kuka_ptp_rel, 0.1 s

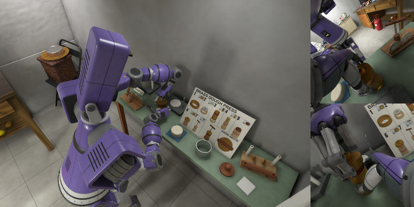R joints 46 -4 -64 74 -26 -45 129, 513 220 900, 34 77 -53, 91 -41 0, 54, tips 15 13 124, 23 82 125, 6 82 125, -10 43 56. L joints 99 17 -103 30 111 -112 -162, 515 225 972, 0 0 -100, 100 8 0, 82, tips 15 1 125, 24 -95 125, 6 -96 125, -10 -40 63. Torso joints 500. Base. Camera -5 -516 1854, 38 60 -71, 84 -54 -1

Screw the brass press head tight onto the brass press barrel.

R: GRIP(39.1)
L: PTP_REL {A1 -0.65, A2 2.52, A3 2.85, A4 1.30, A5 2.52, A6 2.01, A7 9.08}
L: GRIP(81.4)
L: SET_ring({ring_x 0.0, ring_y -0.6, ring_z 1.1})
